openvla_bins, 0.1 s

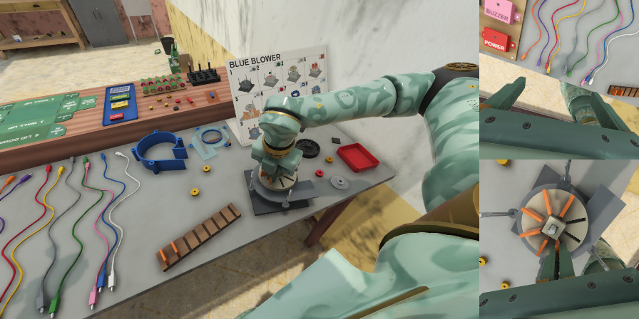R 93 48 522, 6 61 79, 84 40 -37, 4. L -488 113 208, 0 68 73, 86 -38 35, 110. Base. Head -31 47. Camera 522, 0 -68 -73

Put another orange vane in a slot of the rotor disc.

128 128 129 124 126 130 0 128 128 128 128 128 128 255 128 128 128 128 128
